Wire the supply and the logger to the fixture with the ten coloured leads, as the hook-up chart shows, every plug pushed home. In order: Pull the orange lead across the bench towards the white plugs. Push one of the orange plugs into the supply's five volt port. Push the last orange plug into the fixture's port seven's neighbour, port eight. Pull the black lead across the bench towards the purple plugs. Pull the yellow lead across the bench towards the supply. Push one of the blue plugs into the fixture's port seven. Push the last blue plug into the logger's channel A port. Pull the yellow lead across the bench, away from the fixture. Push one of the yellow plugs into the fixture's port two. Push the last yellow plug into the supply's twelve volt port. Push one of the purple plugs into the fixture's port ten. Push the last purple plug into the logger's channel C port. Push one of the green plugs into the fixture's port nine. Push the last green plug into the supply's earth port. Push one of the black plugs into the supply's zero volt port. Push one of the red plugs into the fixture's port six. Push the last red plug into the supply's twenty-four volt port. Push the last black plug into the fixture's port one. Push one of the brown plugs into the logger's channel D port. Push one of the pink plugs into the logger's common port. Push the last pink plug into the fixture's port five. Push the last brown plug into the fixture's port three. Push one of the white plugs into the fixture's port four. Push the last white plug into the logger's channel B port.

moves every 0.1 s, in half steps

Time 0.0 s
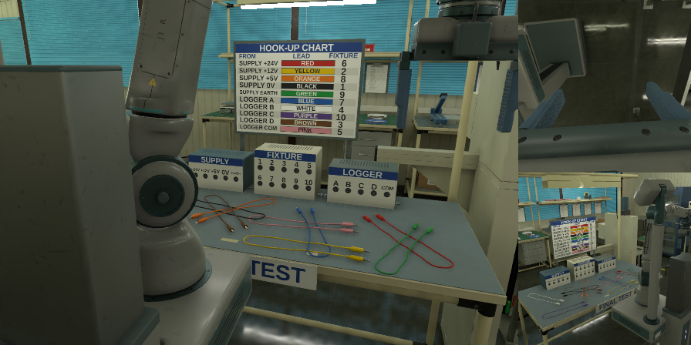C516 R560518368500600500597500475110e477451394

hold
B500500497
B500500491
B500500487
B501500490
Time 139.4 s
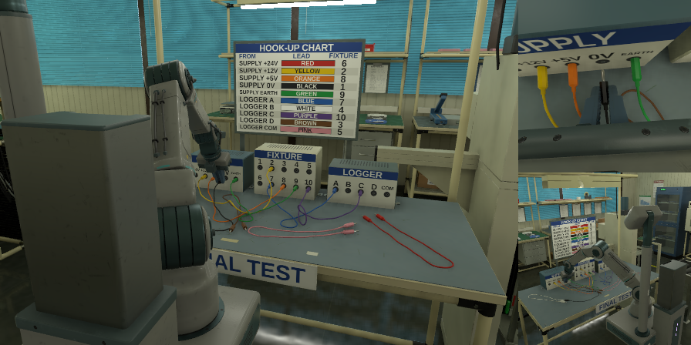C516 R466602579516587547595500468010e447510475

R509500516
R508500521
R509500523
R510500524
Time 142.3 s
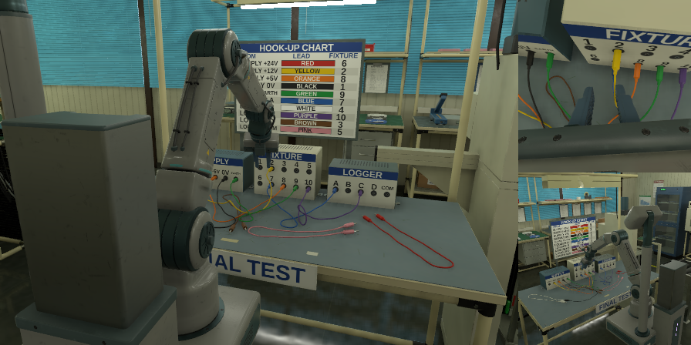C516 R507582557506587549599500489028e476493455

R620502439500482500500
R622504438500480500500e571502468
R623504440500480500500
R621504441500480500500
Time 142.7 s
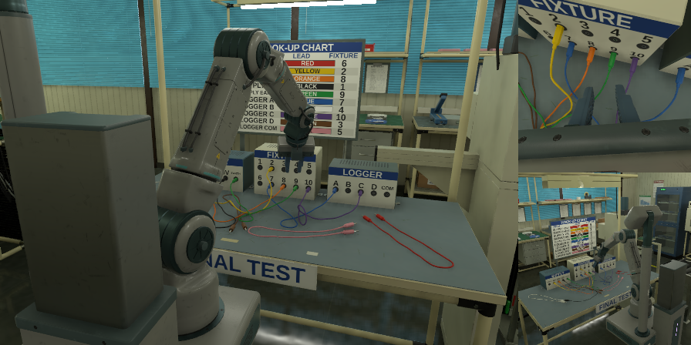C516 R531583545498587549600500503028e491493448

R621504441500482500500
R622508439500482500500
R620512440500482500500
R618522441502482499500
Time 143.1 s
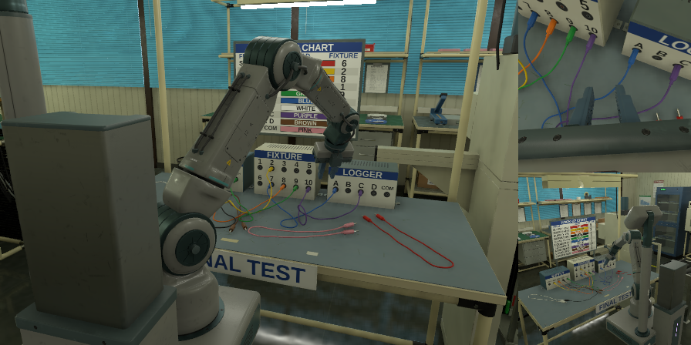C516 R556585532492587549599500516028e506498443

R616534444502482499500
R612546446500482500500
R608554447500484500500
R588560456500488500500
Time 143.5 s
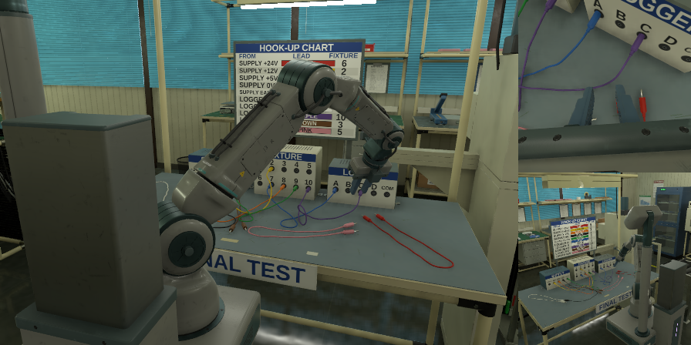C516 R579594521486587548596500528028e523509441

R555560471500492500500
R523546489
R507524496
hold
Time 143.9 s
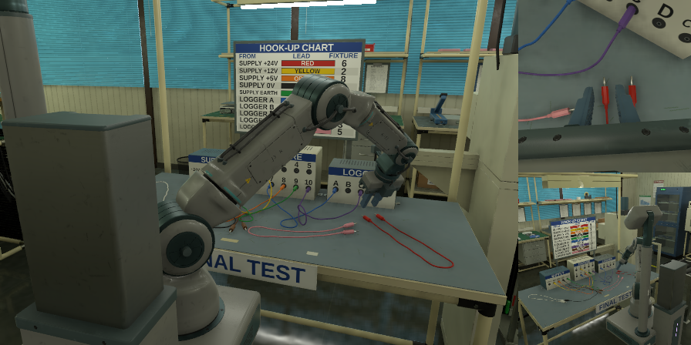C516 R584602518484587548595500531028e530516440

hold
hold
hold
R501522497
R500546496
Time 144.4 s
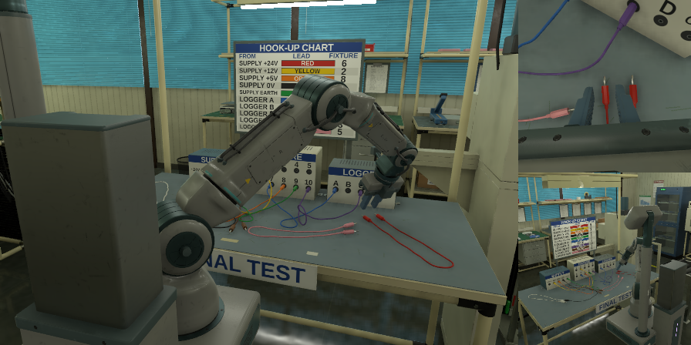C516 R584605518485587547595500530028e530516441

R501556497
R501546497499500498500
R502528499
hold
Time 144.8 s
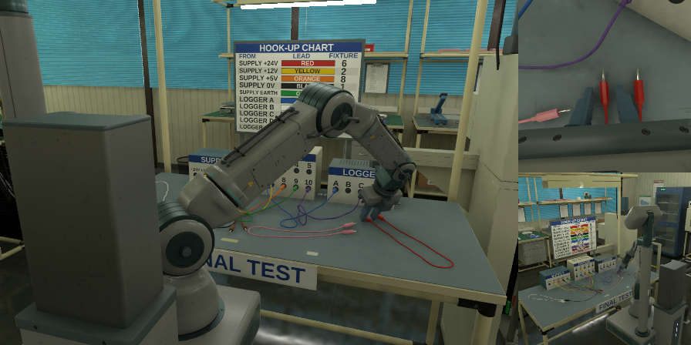C516 R584613518485587547595500531028e533520441

R500500500
R499498498500500500472
hold
hold
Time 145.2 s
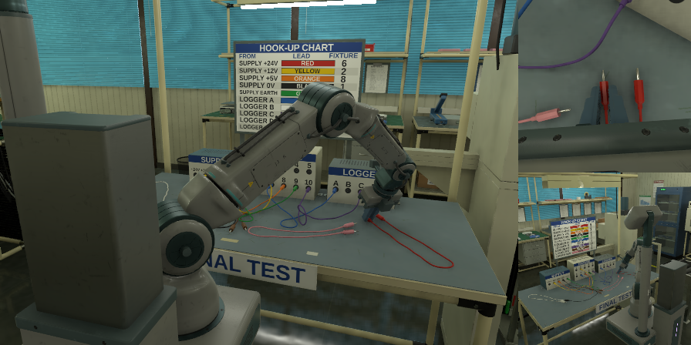C516 R584613518485587547595500531010e533520441

hold
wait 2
R500470500
R498436501
R492404498
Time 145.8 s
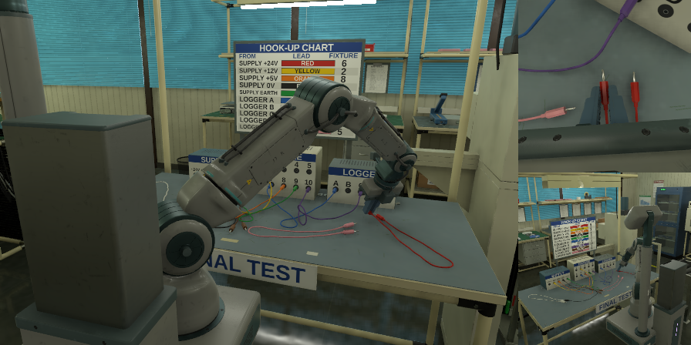C516 R584605518485587547595500530010e531517440

R480392493
R452390482
R426398472
R404410470
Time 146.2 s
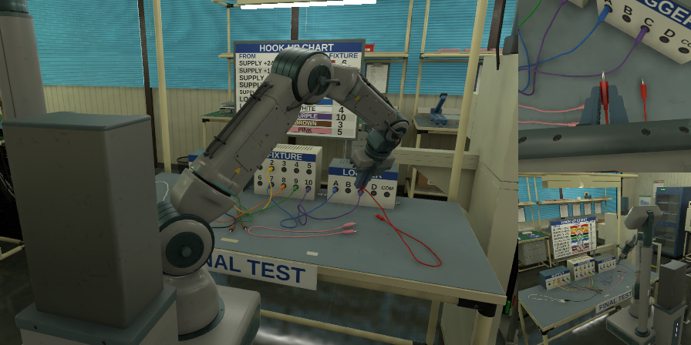C516 R573583513486587547595499530010e520503435

R395420478500504500500
R384440503500510500500
R375462529499516503500
R374486550499520503500
